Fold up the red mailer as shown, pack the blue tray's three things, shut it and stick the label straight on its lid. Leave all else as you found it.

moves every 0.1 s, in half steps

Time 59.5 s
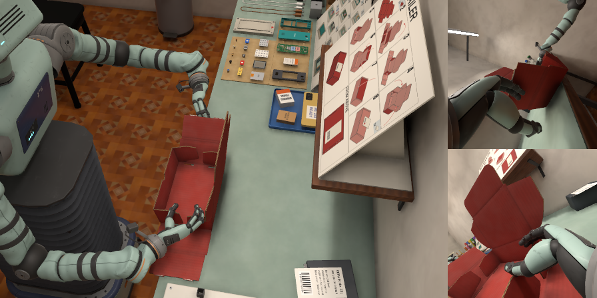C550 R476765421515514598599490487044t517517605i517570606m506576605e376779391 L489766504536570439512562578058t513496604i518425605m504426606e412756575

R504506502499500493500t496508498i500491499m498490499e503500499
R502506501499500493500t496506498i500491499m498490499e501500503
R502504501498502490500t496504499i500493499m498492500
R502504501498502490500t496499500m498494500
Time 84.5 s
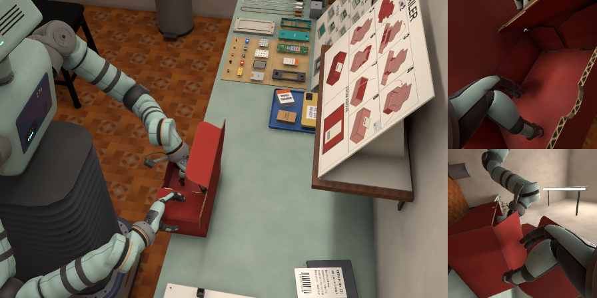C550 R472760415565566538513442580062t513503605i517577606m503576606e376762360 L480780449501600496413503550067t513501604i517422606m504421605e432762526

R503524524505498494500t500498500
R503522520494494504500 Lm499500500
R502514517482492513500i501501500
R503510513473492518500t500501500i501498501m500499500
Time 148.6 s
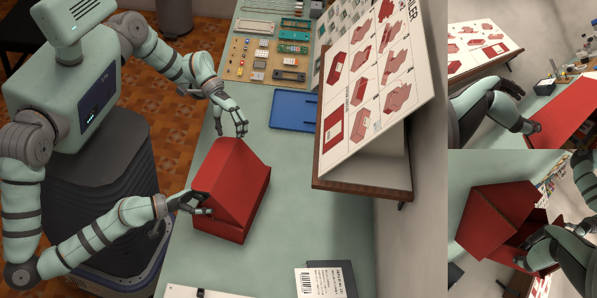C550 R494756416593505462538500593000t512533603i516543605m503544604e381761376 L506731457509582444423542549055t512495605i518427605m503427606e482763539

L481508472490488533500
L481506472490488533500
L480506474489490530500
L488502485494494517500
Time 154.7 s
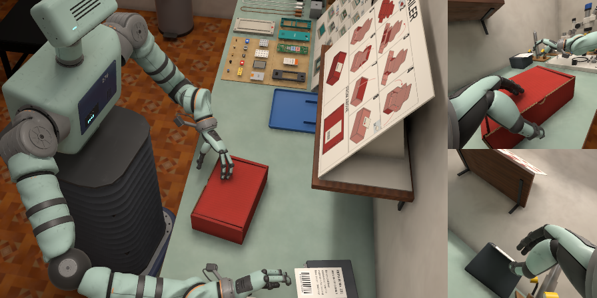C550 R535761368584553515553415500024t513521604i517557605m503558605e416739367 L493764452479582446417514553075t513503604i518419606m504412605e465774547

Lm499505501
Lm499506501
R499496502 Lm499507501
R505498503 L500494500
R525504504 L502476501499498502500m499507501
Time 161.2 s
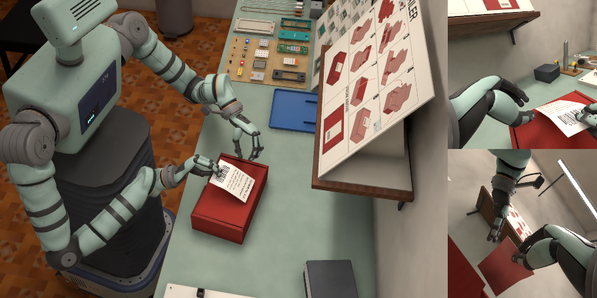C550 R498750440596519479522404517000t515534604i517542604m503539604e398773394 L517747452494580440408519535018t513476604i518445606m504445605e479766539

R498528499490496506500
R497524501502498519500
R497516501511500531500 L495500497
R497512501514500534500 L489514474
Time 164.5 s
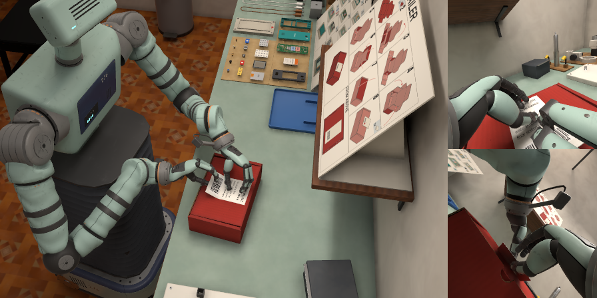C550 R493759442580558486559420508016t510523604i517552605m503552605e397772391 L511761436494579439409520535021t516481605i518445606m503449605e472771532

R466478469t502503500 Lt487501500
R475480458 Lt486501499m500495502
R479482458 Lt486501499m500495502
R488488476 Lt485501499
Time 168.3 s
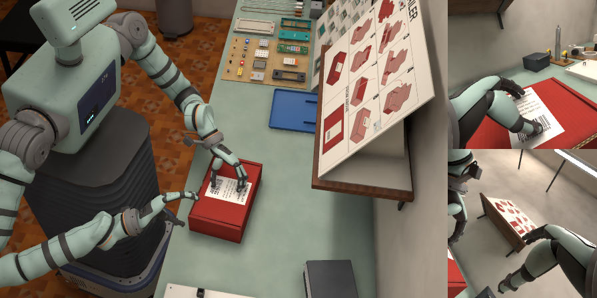C550 R480738403591540507538411524081t512491604i518587605m503587605e364745367 L504761438491580441405511529060t513497605i518425605m504424605e472770532

L502452535500500500500t499510500i500490500m500490500
L506452559t500511499i500492500m500489500
L509458574i500494500
L510462577i500497499e514492548
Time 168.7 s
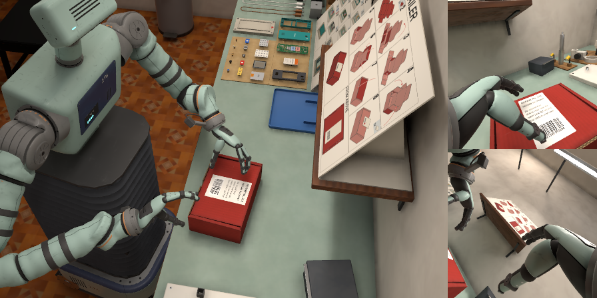C550 R480738403591540507538411524081t512491604i518587605m503587605e364745367 L505752449491580441405511529081t512508604i518415605m504414605e474769536

L511464580
L511464580i500499500
L511464580
L511464580
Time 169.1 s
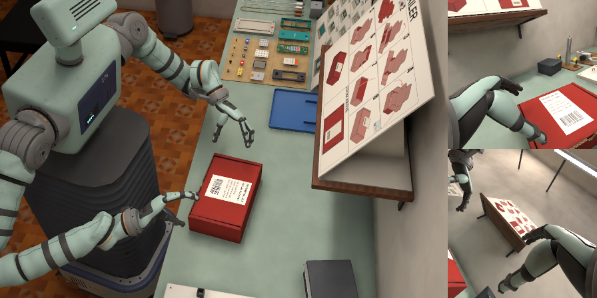C550 R480738403591540507538411524081t512491604i518587605m503587605e363745367 L508744466491580441405511529081t513509604i518412605m504413605e477767548

L510464582
L509468570
L504480536
L502494510
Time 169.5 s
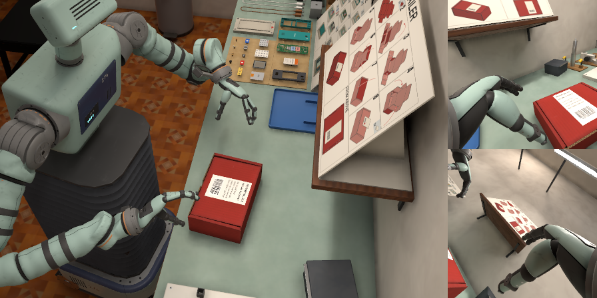C550 R480738404591540507538411524081t512491604i518587605m503587605e363745367 L510738479491580441405511530081t513509604i518413605m504413605e479763559

hold
hold
hold
hold
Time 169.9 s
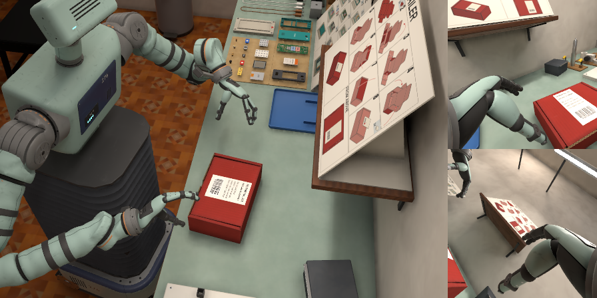C550 R480738403591540507538411524081t512491604i518587605m503587605e364745367 L510739479491580441405511529081t513509604i518413605m504413605e479763559

R496494503
R494494504 L499498502
hold
hold
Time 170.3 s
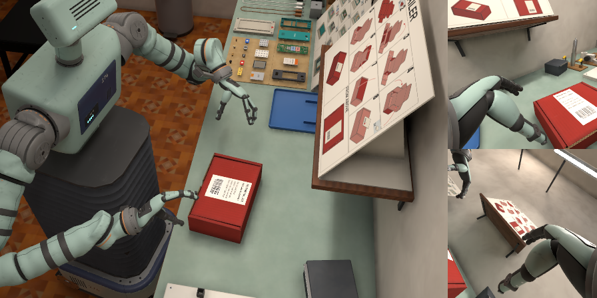C550 R479737404591540507538411524081t512491604i518587605m503587605e363744367 L510739479491580441405511529081t513509604i518413605m504413605e479763559

hold
hold
hold
hold
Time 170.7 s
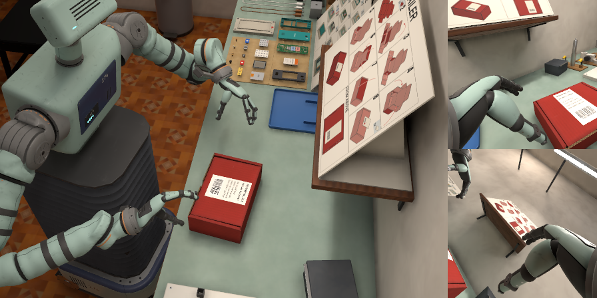C550 R480737404591540507538411524081t512491604i518587605m503587605e363744367 L510739479491580441405511529081t513509604i518413605m504413605e479763559

hold
hold
hold
hold
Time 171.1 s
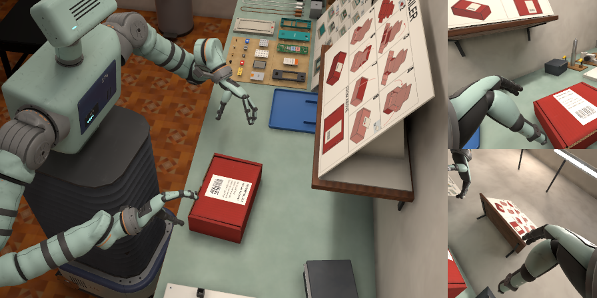C550 R480737404591540507538411524081t512491604i518587605m503587605e363744367 L510739479491580441405511529081t513509604i518413605m504413605e479763559

done
